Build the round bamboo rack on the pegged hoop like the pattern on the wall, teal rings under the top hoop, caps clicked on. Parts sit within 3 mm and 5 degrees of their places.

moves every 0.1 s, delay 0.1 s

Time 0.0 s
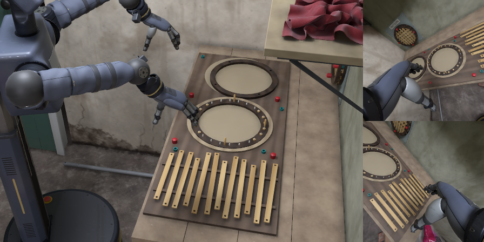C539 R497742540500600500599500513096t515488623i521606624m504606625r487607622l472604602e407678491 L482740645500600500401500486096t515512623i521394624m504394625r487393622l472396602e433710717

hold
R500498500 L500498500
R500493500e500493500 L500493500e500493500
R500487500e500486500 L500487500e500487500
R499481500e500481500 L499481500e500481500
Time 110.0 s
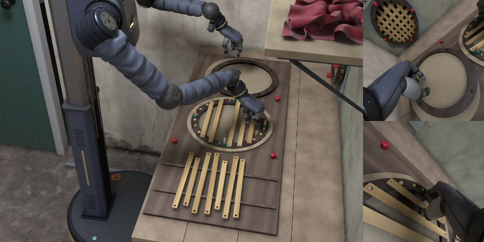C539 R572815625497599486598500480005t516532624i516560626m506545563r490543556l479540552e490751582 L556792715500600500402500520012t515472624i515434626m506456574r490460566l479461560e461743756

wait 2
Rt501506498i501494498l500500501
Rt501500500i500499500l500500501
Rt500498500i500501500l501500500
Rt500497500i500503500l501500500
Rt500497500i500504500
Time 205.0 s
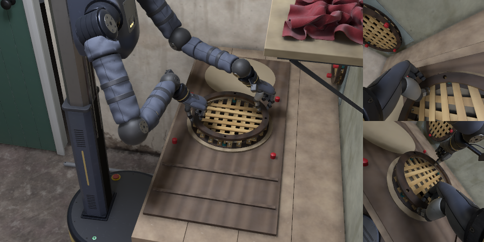C539 R515807621500600500597500524009t516531624i515564626m507545563r490543556l478542551e464751538 L583807638500600500403500476011t515472624i515439626m507455562r490458556l478458551e499756686

R500509500 L500509500
R500509500 L500509501
R499506500 L500506500
R499504500 L500503500
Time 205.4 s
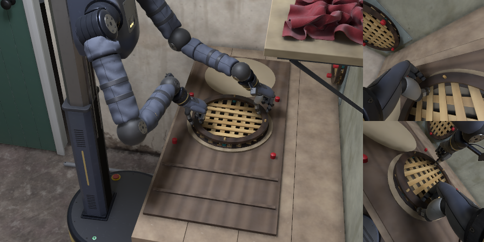C539 R515810621500600500597500524009t516531624i515564626m507545563r490543556l478542551e463752539 L583810638500600500403500476011t515472624i515439626m507455562r490458556l478458551e498756686

R499502500500501500500 L500501500
hold
R500501500
hold
hold
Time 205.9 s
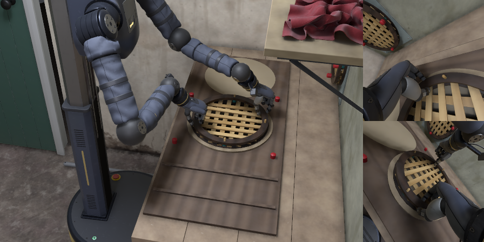C539 R515810621500600500597500524009t516531624i515564626m507545563r490543556l478542551e463753539 L583811638500600500403500476011t515472624i515439626m507455562r490457556l478458551e498756686

R500500500 Lt500485496i502515495r500499499
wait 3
Rt502512496i502487496 Lt500487497i502513496
Rt501505499i501494499 Lt500495499i501505499
Rt500499500i500501500 Lt500501500i500499500
Rt500498500i500502500 Lt500502500i500498500
Rt500497500i500503500 Lt500503500i500497500
Lt500504500i500496500
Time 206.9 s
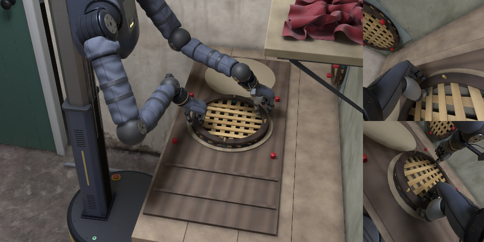C539 R515811621500600500597500524012t515529624i516566626m507545563r490543556l478542551e463753539 L583811638500600500403500476014t515474624i515437626m507455562r490457556l478458551e498756686

Rt500499500 Lt500504500i499494500m500501504r500501504l500501502
Rm500499504r500498503l501498502 Lt500501500m500500505l501502505
Rm500498507r501497504l500499503 Lt501499500i500497500m500501508r500502507l500501504
Rt500499500m500498507r500498506l501498505 Lt500498500m500502505
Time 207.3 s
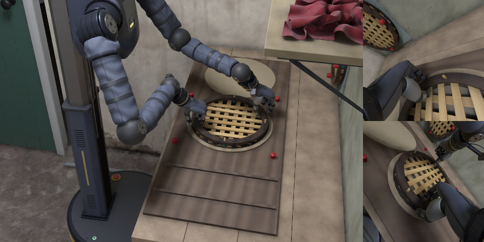C539 R515811621500600500597500524014t515527624i516568626m507545565r490542557l478541552e463753539 L583811638500600500403500476020t515477624i515431626m507455566r490458559l478460554e498756686

Rm500498504 Lm499500504r500500503l500500502
Ri499500499m500499503r500500503 Lm499500502r500500502
Rm500500502r500500502l500500502 Lm500500502r500500502
R500498500m500500502r500500502 L499497500m500500502r500500502l501500502
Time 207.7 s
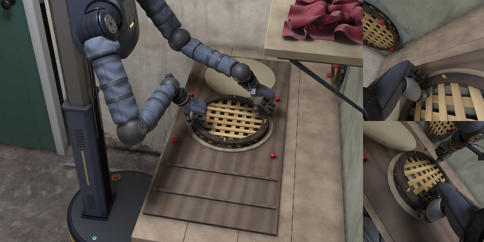C539 R515811621500600500597500524013t515526624i515568625m507542571r490540563l479540557e463753539 L583811638500600500403500476018t515476624i515430626m506456571r490459564l478460557e498756686

R499494500m500500502r500500502l500500502 L499493500m500500502r500500502
R499488499m499501502r500500502 L499487502m500500502
R498483498r500500502 L499481505l500500501
R493483493l501500501 L496479514500502500500l500501501
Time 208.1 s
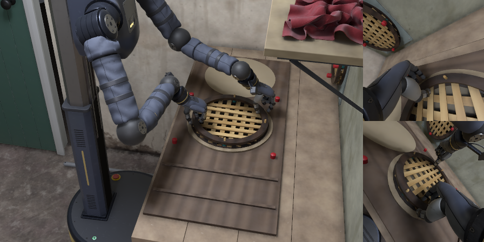C539 R515807621500600500597500524014t515526624i515568625m506543573r490540565l478539559e463752538 L583806638500600500403500476018t515476624i515430626m506457574r490459566l479460558e498756687

R487486488 L492481524500504500500
R478493481 L487485535500506500500e492505543
R472500475m500500501 L485489544500507500500e489503552
R469505472 L483492549500508501500e484502553
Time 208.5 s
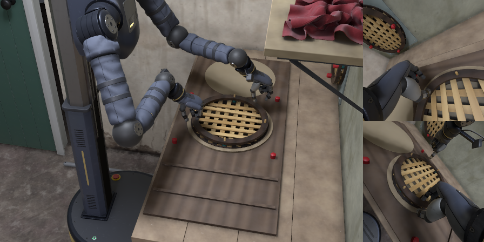C539 R508802614500600500597500524014t515526624i515568625m506543573r490540566l479539559e456747529 L579799650501600500401500483018t515476624i515430626m506457574r490459566l478461559e494758704

R470507472 L483492549500508501500e481499551
R475509476 L484492549500508500500e480495551
R481510482 L484493549500508500500e479491551
R489508490 L483493550500508500500e479486551
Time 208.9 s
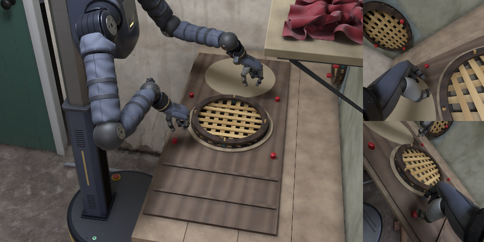C539 R496805603500600500597500524014t515526624i515568625m506543574r490540566l479539559e446741520 L571795671500600500400500495018t515476624i515430626m506457574r490459566l478461559e485757727

R495506496 L484492550500508500500
R499504499 L484493550500508501500
L484493549500508501500
L484493547500508500500
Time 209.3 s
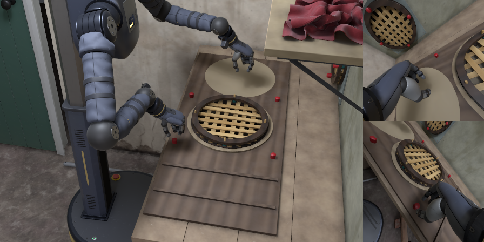C539 R494808601500600500597500524014t515526624i515568625m506543574r490540566l479539559e445740520 L564792693500600500400500507018t515476624i515430626m506457574r490459566l478461559e475747748

L484494546500507500500
L487498538500506500500
L490501529500505500500
L494504518
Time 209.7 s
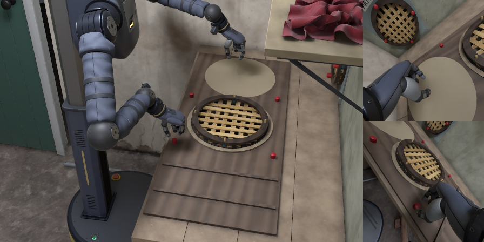C539 R494808601500600500597500524014t515526624i515568625m506543574r490540566l479539559e445740520 L557790711500600500402500518018t515476624i515430626m506457574r490459566l478461559e466733762

L498504508500501501500
L500503502
L500501500
hold
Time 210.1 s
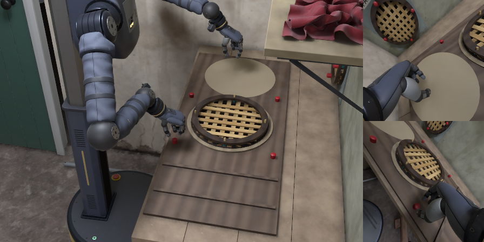C539 R494808601500600500597500524014t515526624i515568625m506543574r490540566l479539559e445740520 L556792715500600500402500519018t515476624i515430626m506457574r490459566l478461559e466732763

hold
R500503500
R500506500
R500509500
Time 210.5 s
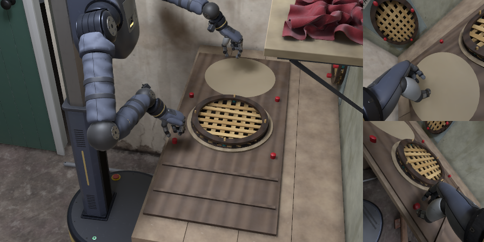C539 R494809601500600500597500524014t515526624i515568625m506543574r490540566l479539559e445741520 L556792714500600500402500519018t515476624i515430626m506457574r490459566l478461559e465732763

R500511500
R500512500
R500511500
R500509500
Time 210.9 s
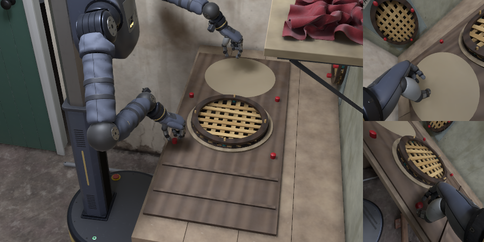C539 R494814601500600500597500524014t515526624i515568625m506543574r490540566l479539559e444742522 L556792714500600500402500519018t515476624i515430626m506457574r490459566l478461559e465732763

R500506500
R500503500
hold
hold
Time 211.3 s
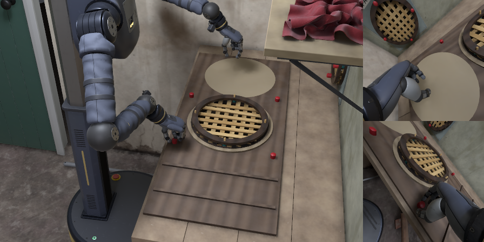C539 R494816601500600500597500524014t515526624i515568625m506543574r490540566l479539559e444743522 L556792714500600500402500519018t515476624i515430626m506457574r490459566l478461559e465732763

Rt500503500i500497500
Rt500504500i500496500
hold
Rt499503500i500496500
Rt499503500i500496500
Rt500503500i501496500
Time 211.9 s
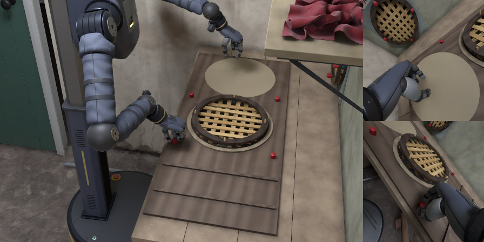C539 R494816601500600500597500524008t515530624i515564625m506543574r490540566l479539559e444743522 L556792714500600500402500519018t515476624i515430626m506457574r490459566l478461559e465732763

Rt501500500i500499500
Rt501504499i501495499m500500499r500500499l500500499
Rt501508497i501491497m500500497r500500497l500500497
Rt501511497i502489497
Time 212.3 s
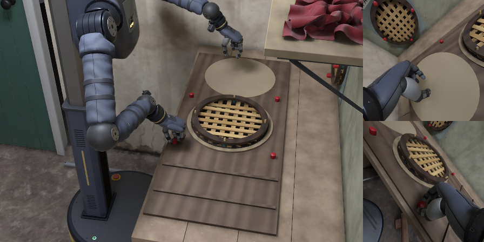C539 R494816601500600500597500524007t515531624i516563626m506543574r490540566l479539559e444743522 L556792714500600500402500519018t515476624i515430626m506457574r490459566l478461559e465732763

Rm500500497r500500497
Rt501511497i501490497m500500497r500500497l501501498
Rm500500497l501501498
Rm500500497r500500497l501501498
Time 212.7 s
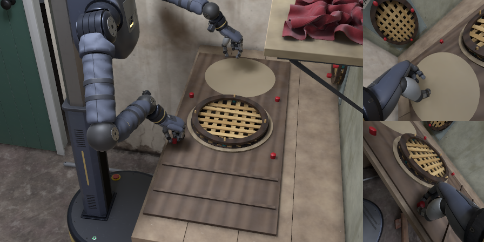C539 R494816601500600500597500524005t515532624i516562625m506543570r490540562l479540556e444743522 L556792714500600500402500519018t515476624i515430626m506457574r490459566l478461559e465732763

Rm500500497r500500497l500500498
hold
R500499500m500500497r500501497l500500498
R502496500
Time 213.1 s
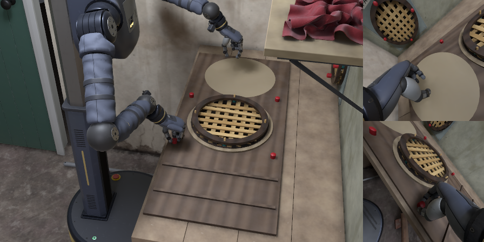C539 R494816601500600500597500524005t515532624i515562625m506543567r490540559l479540553e444743522 L556792714500600500402500519018t515476624i515430626m506457574r490459566l478461559e465732763

R505493499m500500497l500501498e506496497
R513487498
R522482497501501500500t502510497m500501498r500501499
R534480496500502500500
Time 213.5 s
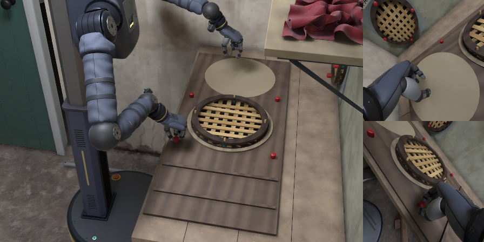C539 R499811600500600500597500523005t515532624i515562625m506543564r490541557l478541551e448741521 L556792714500600500402500519018t515476624i515430626m506457574r490459566l478461559e465732763

R542481494500502500500
R547483494500502500500m500501500r499501499e528493501
R549486493500503500500e530493503
R551489493500503500500
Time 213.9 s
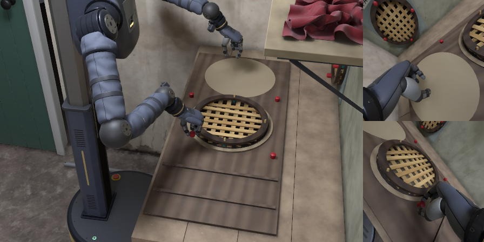C539 R517804598500600500598500520006t515532624i515562625m506545563r490542556l478541551e459738522 L556792714500600500402500519018t515476624i515430626m506457574r490459566l478461559e465732763

R550492493500502500500
R543495494500502500500
R535498495500502500500
R523500496
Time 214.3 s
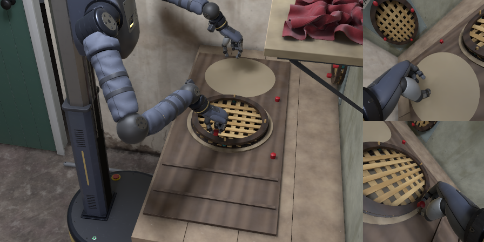C539 R537801596499600500599501516006t515532624i515562625m506545563r490542556l478541551e469737526 L556792714500600500402500519018t515476624i515430626m506457574r490459566l478461559e465732763

R513500498500501499500
R505501499
hold
hold
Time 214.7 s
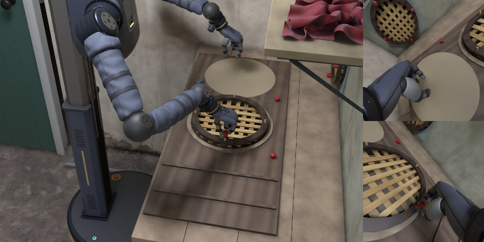C539 R543801595500600500599500515006t515532624i515562625m506545563r490542556l478541551e471738527 L556792714500600500402500519018t515476624i515430626m506457574r490459566l478461559e465732763

hold
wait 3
R499501500
R499502500
R499505500
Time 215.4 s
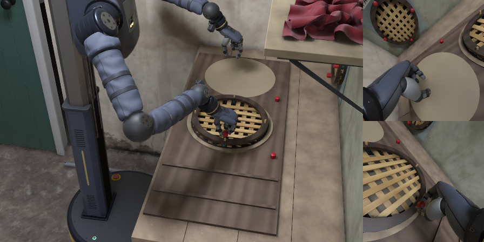C539 R542801595500600500599500515006t515532624i515562625m506545563r490542556l478541551e471738527 L556792714500600500402500519018t515476624i515430626m506457574r490459566l478461559e466732763

R499507500
R499507500
R500507500
R500507500
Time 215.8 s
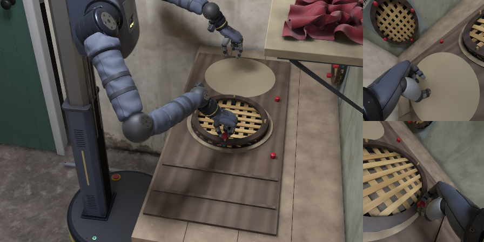C539 R542805595500600500599500515006t515532624i515562625m506545563r490542556l478541551e470739527 L556792714500600500402500519018t515476624i515430626m506457574r490459566l478461559e466732763

R500507500
R500505500
R500503500
R500502500
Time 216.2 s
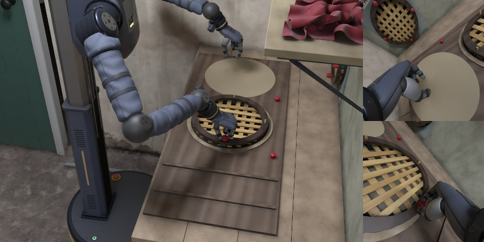C539 R542807595500600500599500515006t515532624i515562625m506545563r490542556l478541551e470740528 L556792714500600500402500519018t515476624i515430626m506457574r490459566l478461559e466732763

hold
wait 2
Rt501505499i501495499
Rt501500500i500499500
Rt500498500i500502500
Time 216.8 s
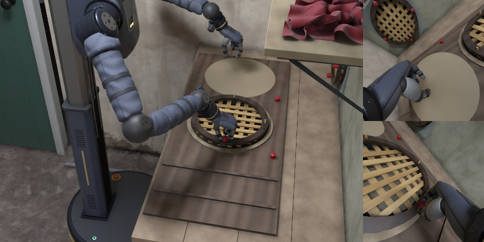C539 R542807595500600500599500515006t515532624i515562625m506545563r490542556l478541551e470740528 L556792714500600500402500519018t515476624i515430626m506457574r490459566l478461559e466732763

Rt500497500i500503500
Rt500497500i500503500
hold
Ri500502500m500500503r500498503l501498502
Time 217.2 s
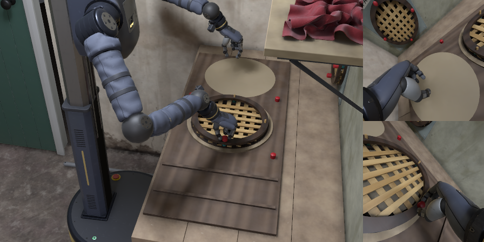C539 R542807595500600500599500515011t515529624i515565626m506545563r490542556l478541551e470740528 L556792714500600500402500519018t515476624i515430626m506457574r490459566l478461559e465732763

Rt500499500m500499506r500498506l500498505
Rt500499500m500499504r500499505l501498505
Rm500499506r500500503l500499503
R500498500m500501504r500500502l500500502e502496498
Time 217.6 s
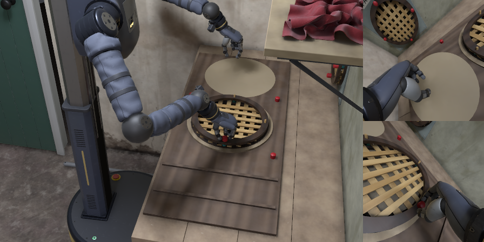C539 R542807595500600500599500515013t515528624i515567626m506544568r490541561l478539556e470740528 L556792714500600500402500519018t515476624i515430626m506457574r490459566l478461559e465732763

R500494500t500499501r500500502l500500502
R502490499m500500502r500500502
R505486498t500499500m500500502r500500502l501500502
R514484495500499500500r500500502
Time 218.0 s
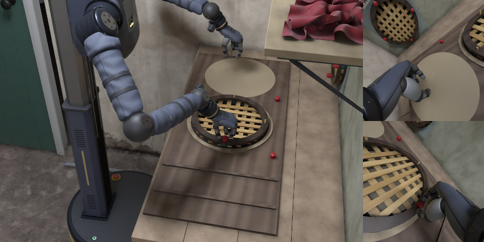C539 R543804595500600500599500515014t515526625i516567626m506544572r490540564l478539558e471738527 L556792714500600500402500519018t515476624i515430626m506457574r490459566l478461559e465732763

R524486492500498500500m500500502r500500502
R534492489500498500500l500500501
R542499486500498500500m500499501
R546504484500497500500
